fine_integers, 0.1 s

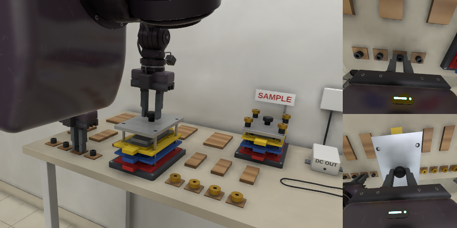R 426 5 143, 1 0 -100, 0 -100 0, 31. L 352 208 18, 0 0 -100, 1 -100 0, 17. Base. Camera -201 -371 354, 86 43 -28, 46 -89 6
42598,501,14262,31406,35,114,3124,35176,20794,1786,31410,96,-19,1692,0,0,0

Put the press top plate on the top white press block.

42591,460,14083,31407,34,124,0,35143,20778,1806,31428,96,-12,3,18,1,1
